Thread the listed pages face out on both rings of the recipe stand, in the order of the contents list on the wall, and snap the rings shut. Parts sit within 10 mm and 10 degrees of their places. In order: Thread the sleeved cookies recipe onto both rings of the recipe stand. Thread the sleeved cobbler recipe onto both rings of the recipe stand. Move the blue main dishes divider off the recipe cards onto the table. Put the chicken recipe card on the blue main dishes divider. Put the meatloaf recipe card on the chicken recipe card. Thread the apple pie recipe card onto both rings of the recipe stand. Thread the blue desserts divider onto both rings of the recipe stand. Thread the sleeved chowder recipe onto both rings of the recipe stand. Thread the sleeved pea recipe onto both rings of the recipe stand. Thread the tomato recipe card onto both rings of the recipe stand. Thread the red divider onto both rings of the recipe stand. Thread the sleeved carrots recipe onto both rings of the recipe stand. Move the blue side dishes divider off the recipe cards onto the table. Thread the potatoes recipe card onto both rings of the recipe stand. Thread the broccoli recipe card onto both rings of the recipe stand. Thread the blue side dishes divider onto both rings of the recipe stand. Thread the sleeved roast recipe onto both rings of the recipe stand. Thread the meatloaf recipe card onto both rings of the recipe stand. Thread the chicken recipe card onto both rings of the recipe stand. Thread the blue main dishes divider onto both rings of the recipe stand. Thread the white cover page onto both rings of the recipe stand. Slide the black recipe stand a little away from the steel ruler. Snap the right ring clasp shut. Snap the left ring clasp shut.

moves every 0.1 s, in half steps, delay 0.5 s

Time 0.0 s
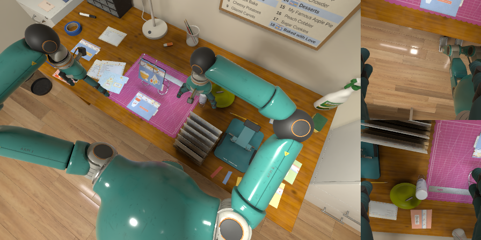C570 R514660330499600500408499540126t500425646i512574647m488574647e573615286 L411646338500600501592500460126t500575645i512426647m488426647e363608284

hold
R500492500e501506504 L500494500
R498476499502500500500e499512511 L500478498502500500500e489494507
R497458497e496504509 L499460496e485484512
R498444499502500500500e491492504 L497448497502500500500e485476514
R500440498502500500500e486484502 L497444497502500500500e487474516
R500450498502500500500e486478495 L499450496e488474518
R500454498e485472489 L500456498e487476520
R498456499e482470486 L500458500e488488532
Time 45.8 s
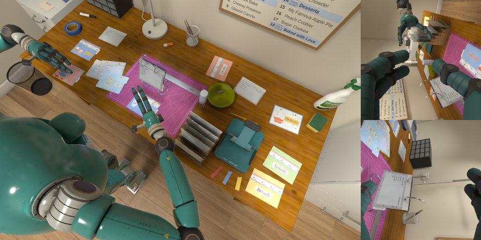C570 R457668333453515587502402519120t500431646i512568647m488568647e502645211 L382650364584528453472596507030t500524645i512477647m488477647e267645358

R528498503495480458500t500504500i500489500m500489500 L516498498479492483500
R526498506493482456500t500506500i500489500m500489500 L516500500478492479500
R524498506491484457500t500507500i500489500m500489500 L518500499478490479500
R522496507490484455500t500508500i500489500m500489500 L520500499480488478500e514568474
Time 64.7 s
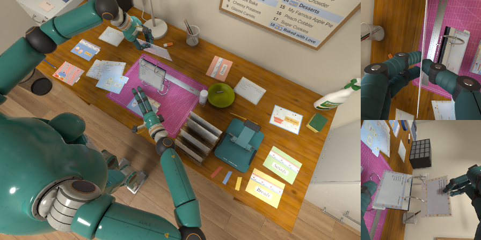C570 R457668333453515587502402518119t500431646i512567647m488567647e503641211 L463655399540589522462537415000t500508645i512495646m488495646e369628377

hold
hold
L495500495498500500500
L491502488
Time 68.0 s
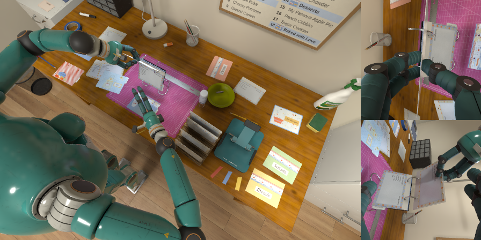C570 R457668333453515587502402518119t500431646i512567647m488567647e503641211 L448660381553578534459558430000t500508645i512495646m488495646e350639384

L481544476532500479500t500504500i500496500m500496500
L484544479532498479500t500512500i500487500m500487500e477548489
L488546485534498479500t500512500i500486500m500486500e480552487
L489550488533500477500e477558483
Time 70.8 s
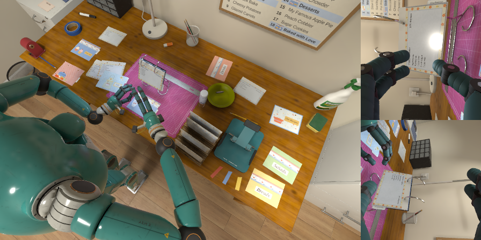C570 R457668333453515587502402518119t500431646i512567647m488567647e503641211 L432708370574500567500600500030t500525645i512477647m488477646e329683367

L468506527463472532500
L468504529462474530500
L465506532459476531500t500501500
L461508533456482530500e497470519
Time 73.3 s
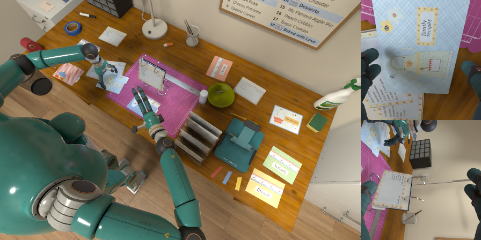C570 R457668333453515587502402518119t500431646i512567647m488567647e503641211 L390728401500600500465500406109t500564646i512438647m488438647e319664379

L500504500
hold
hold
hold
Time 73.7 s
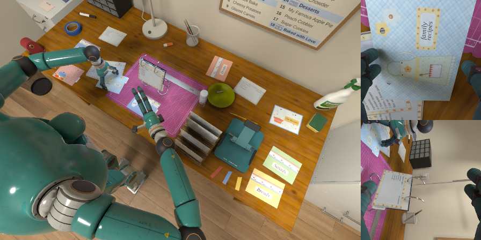C570 R457668333453515587502402518119t500431646i512567647m488567647e503641211 L390731401500600500465499406109t500564646i512438647m488438647e320666378

hold
L500502500
L500504500501500498500
hold
L500502500
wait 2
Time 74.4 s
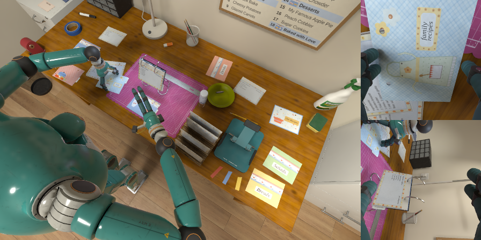C570 R457668333453515587502402518119t500431646i512567647m488567647e503641211 L390732401500600500465500406109t500564646i512438647m488438647e320667378

hold
hold
L498502500499500502500
L498504500
L500504500
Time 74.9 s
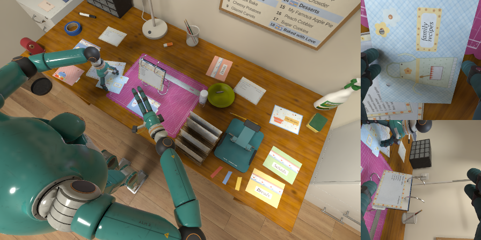C570 R457668333453515587502402518119t500431646i512567647m488567647e503641211 L390733401501600500465501406109t500564646i512438647m488438647e319667377

hold
hold
Lt500495500i500503500m500503500
L500502500t500487500i500511500m500511500
Li500511500m500511500
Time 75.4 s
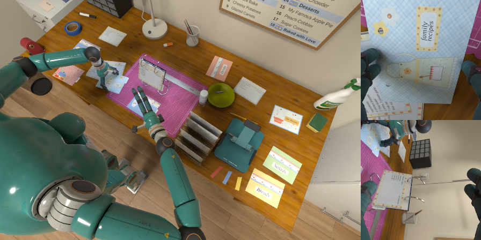C570 R457668333453515587502402518119t500431646i512567647m488567647e503641211 L390733401500600500465500406109t500564646i512437647m488437647e320667377

Li500512500m500512500
L500502500t500501501i500502501m500502501
Lt500496501i500504501m500504501
Lt500492501i500506501m500506501
L500504500
Lt500493501
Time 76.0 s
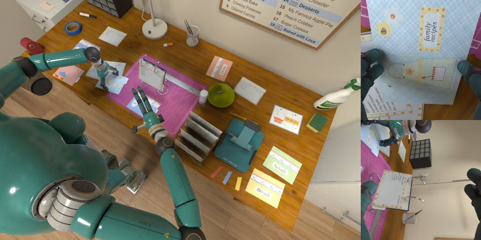C570 R457668333453515587502402518119t500431646i512567647m488567647e503641211 L390733401500600500465500406099t500558645i512442646m488442646e320667377

hold
L500502500
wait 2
L500496500
L500490500
L500482500
L498476499
L486468493500502500500
L465462484498506499500
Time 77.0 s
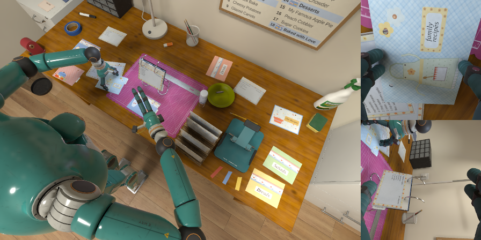C570 R457668332453515587502402518119t500431646i512567647m488567647e503641211 L390733401500600500465500406099t500559646i512443647m488443647e320667377

L430472468495510497500
L402488457493514496500
L390498450498520500500
L392502451505522503500
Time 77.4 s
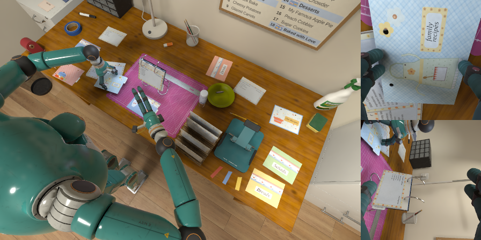C570 R457668333453515587502402518119t500431646i512567647m488567647e503641211 L390729400500600500465500406099t500559646i512443647m488443647e319666378

L425522464505518503500
L458544480500510502500
L483544492
L496528499
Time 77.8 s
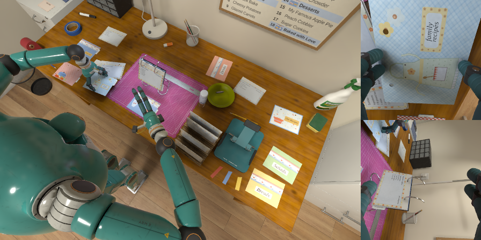C570 R457668333453515587502402518119t500431646i512567647m488567647e503641211 L374724394502600497457498410099t500559646i512443647m488443647e304662376

L500514500
hold
hold
hold
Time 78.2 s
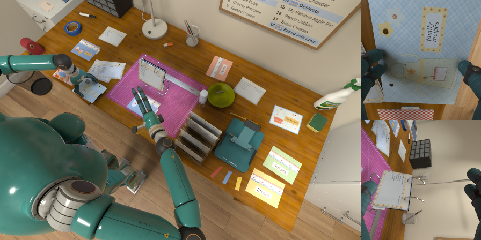C570 R457668332453515587502402518119t500431646i512567647m488567647e503641211 L359730387500600500447500415098t500559646i512443647m488443647e288659371

L500504500
L500506500
hold
hold
hold
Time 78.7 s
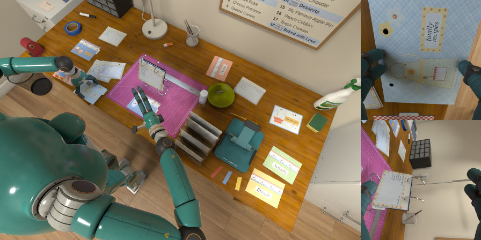C570 R457668333453515587502402518119t500431646i512567647m488567647e503641211 L359733387500600500447499415098t500559646i512443647m488443647e288660370

L500496500t500494501i500505501m500505501
L500490500t500498501i500500501m500500501
L500476502t500503500i500496500m500496500
L503462505t500505499i500494499m500494499
L519450526500492500500t500505499i500495499m500495499
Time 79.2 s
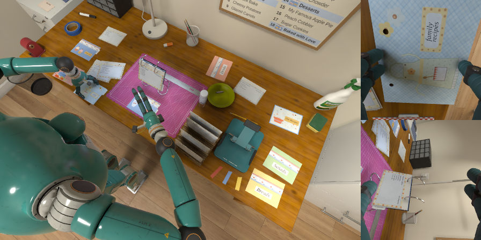C570 R457668333453515587502402518119t500431646i512567647m488567647e503641211 L359733387500600499447499415098t500559646i512443647m488443647e288661370

L538448552500484500500
L558460582498476500500
L573476601498470499500
L582484609500468500500
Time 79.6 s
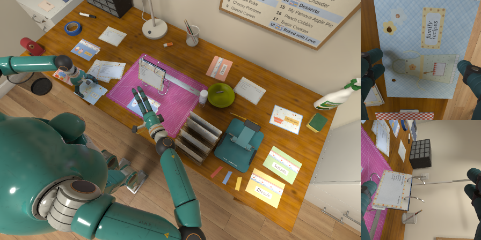C570 R457668333453515587502402518119t500431646i512567647m488567647e503641211 L359730387500600500447499415101t500560646i512442647m488442647e288659370

L579490608502468501500e611496531
L567512590504472501500
L549534570504478501500
L526544539504488499500
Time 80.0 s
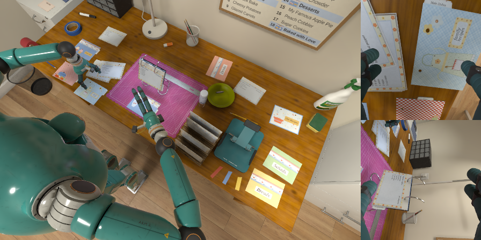C570 R457668332453515587502402518119t500431646i512567647m488567647e503641211 L369720400500600499460499409108t500563645i512438646m488438646e296658375

L510536516504496499500
L501524504
hold
hold
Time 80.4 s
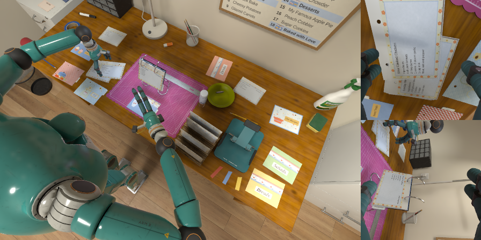C570 R457668333453515587502402518119t500431646i512567647m488567647e503641211 L384721421500600499480499402108t500563645i512438646m488438646e319658381

L500502498500500500500
hold
L500500500
L498506500
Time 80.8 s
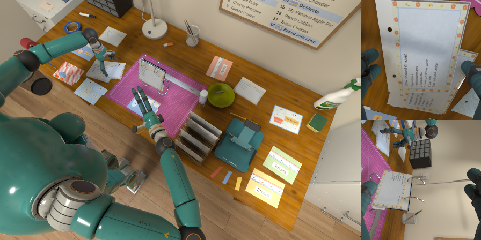C570 R457668333453515587502402518119t500431646i512567647m488567647e503641211 L387727424500600500484500401108t500563645i512438646m488438646e326661381

L496518499500498500500
L495528497
L497528497
L500520498
L500512500
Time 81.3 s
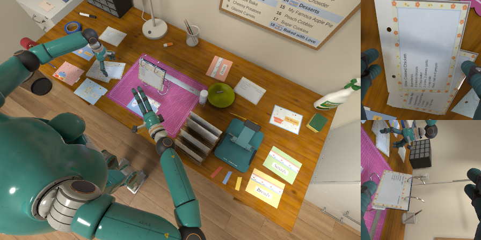C570 R457668333453515587502402518119t500431646i512567647m488567647e503641211 L387727424500600500484500401108t500563645i512438646m488438646e326661381

L500506500
L500506500
hold
hold
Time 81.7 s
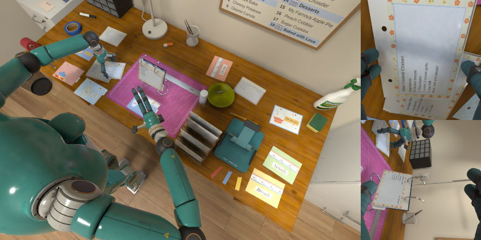C570 R457668333453515587502402518119t500431646i512567647m488567647e503641211 L386732424500600500485500401108t500563645i512438646m488438646e326663380

hold
L498502499
hold
Li500499501m500500501
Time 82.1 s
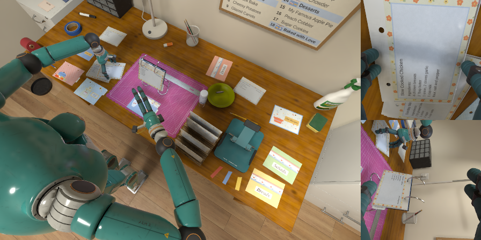C570 R457668332453515587502402518119t500431646i512567647m488567647e503641211 L386734424500600500485500401108t500563645i512438646m488438646e327664379

Lm500500501
hold
L498504500
hold
Li500501500
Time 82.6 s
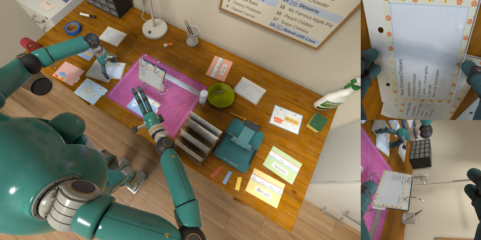C570 R457668332453515587502402518119t500431646i512567647m488567647e503641211 L386734423500600500485500401109t500563645i512437646m488437646e326664379

hold
hold
L500502500500500502500m500501500
hold
Li500501500
Li500501499
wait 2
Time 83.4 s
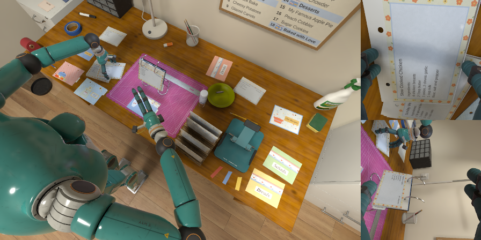C570 R457668332453515587502402518119t500431646i512567647m488567647e503641211 L386734423500600500485500401110t500564645i512437647m488437647e326664379

hold
Lt500495501i500506501m500504500
Lt500488501i500514501m500512500
L498504500500500498500t500499500
L498504500t500502500i500499500m500512500
Lt500500501i500501500m500501500
Lt500494501i500502500m500501500
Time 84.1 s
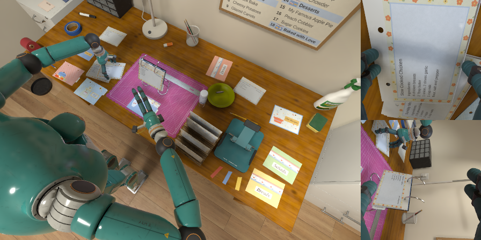C570 R457668332453515587502402518119t500431646i512567647m488567647e503641211 L386734423499600501485501401109t500564645i512438646m488437647e326664379

Lt500490502i500506501m500503501
L498502500t500487501i500509501m500507501
hold
hold
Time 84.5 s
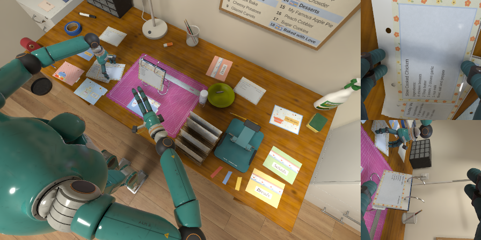C570 R457668332453515587502402518119t500431646i512567647m488567647e503641211 L386734424500600501485501401100t500563645i512445647m488447646e326664379

hold
hold
hold
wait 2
L500496500
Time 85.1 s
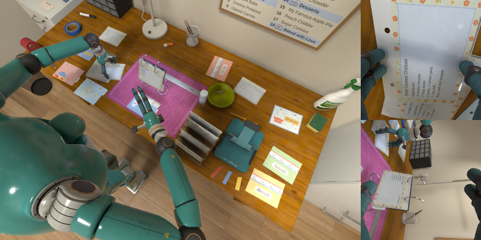C570 R457668333453515587502402518119t500431646i512567647m488567647e503641211 L386734424500600500485501401098t500561646i512446647m488446647e326664379

L500490500
L500484502
L500478498
L493468487500502500500
L481464474498508500500
L459474446493516498500
L440488420491524496500
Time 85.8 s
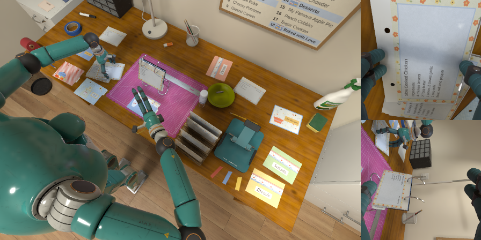C570 R457668333453515587502402518119t500431646i512567647m488567647e503641211 L385732424500600501485501401098t500561646i512446647m488445647e326664380

L428498405495530497500
L427498399500532498500
L429500401502532501500
L433504408505532503500e420474471
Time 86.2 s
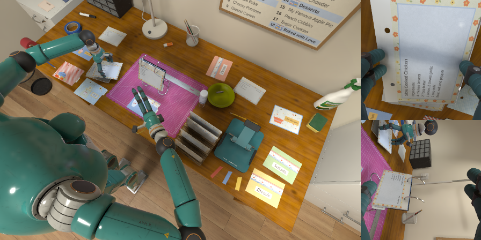C570 R457668333453515587502402518119t500431646i512567647m488567647e503641211 L383726420501600500481500402098t500561646i512446647m488445647e321662380

L452524434503524503500
L474542463500512502500
L490542486
L499528496
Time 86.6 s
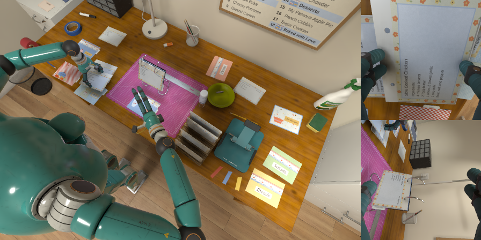C570 R457668333453515587502402518119t500431646i512567647m488567647e503641211 L368725400502600498460499408098t500561646i512446647m488445647e299661375

L502514500
L500506500
hold
L500500502500502500500
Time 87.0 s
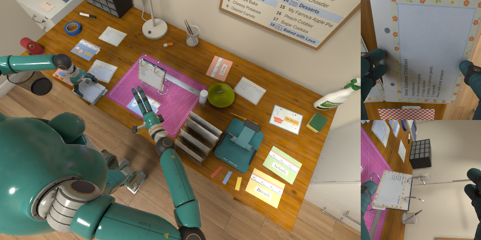C570 R457668332453515587502402518119t500431646i512567647m488567647e503641211 L359731388500600500447500415098t500561646i512446647m488445647e287659370

hold
L500500500
hold
L500496500t500492501i500505501m500504501
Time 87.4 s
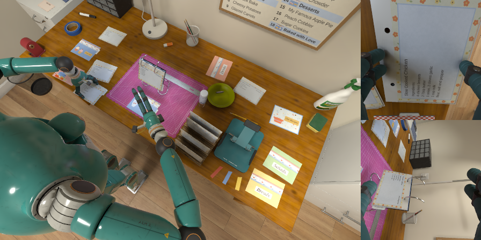C570 R457668333453515587502402518119t500431646i512567647m488567647e503641211 L359733387500600500447500415098t500561646i512446647m488445647e288661369

L500490500t500498500i500498500m500497500
L500480500t500502500i500493500m500493500
L500470502t500506499i500491499m500492499
L505454513500496500500
L510446532500494500500
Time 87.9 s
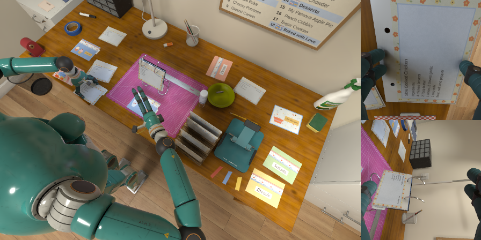C570 R457668333453515587502402518119t500431646i512567647m488567647e503641211 L359733387500600500446500416098t500561646i512445647m488445647e288661369

L523456566500488500500t500501500
L535474596500482500500m500499500
L539484612500480500500
L539492610500480500500
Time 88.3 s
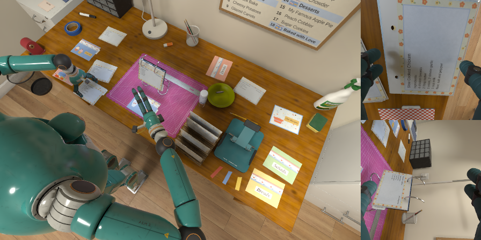C570 R457668333453515587502402518119t500431646i512567647m488567647e503641211 L359728388500600500447500415106t500562646i512439647m488439647e287659370

L531516587500484500500
L520538561502488501500
L510542530
L505534511502498500500
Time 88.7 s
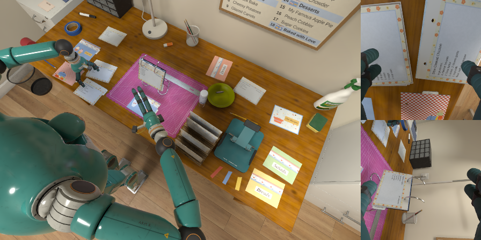C570 R457668332453515587502402518119t500431646i512567647m488567647e503641211 L365720404500600500456500410109t500564645i512438646m488438646e294656374

L500518500
hold
L500500500
hold
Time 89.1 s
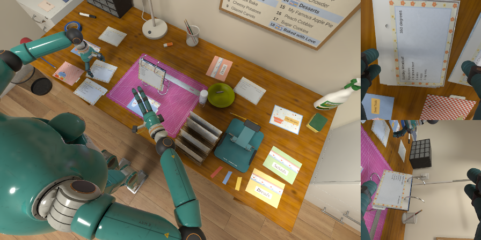C570 R457668333453515587502402518119t500431646i512567647m488567647e503641211 L370724420500600500466499406109t500564645i512438646m488437646e308659379

L500504500
L498514500
L496526499
L498530499
